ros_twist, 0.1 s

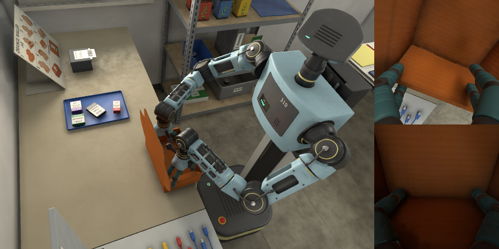R 462 -197 764, -1 -3 -100, 99 16 -1, 104, tips 19 -57 129, 19 63 128, -19 53 131, -19 -53 131. L 442 27 821, 4 12 -99, -87 -49 -10, 104, tips 19 60 131, 19 -60 131, -19 -60 131, -19 60 131. Base. Camera 677 474 1794, -28 -56 -78, -95 29 13

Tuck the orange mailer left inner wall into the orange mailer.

right_twist: {linear: {x: 0.000, y: 0.000, z: 0.000}, angular: {x: 0.00, y: 0.00, z: 0.00}}
right_gripper: {position: 0.089}
right_thumb: {thumb_x: 0.000, thumb_y: 0.000, thumb_z: 0.000}
right_index: {index_x: 0.000, index_y: 0.000, index_z: 0.000}
right_middle: {middle_x: 0.000, middle_y: 0.000, middle_z: 0.000}
right_ring: {ring_x: 0.000, ring_y: 0.000, ring_z: 0.000}
left_twist: {linear: {x: 0.000, y: -0.006, z: -0.005}, angular: {x: 0.26, y: -0.57, z: -0.02}}
left_gripper: {position: 0.111}
left_thumb: {thumb_x: 0.000, thumb_y: 0.000, thumb_z: 0.000}
left_index: {index_x: 0.000, index_y: 0.000, index_z: 0.000}
left_middle: {middle_x: 0.000, middle_y: 0.000, middle_z: 0.000}
left_ring: {ring_x: 0.000, ring_y: 0.000, ring_z: 0.000}
cmd_vel: {linear: {x: 0.000, y: 0.000}, angular: {z: 0.00}}
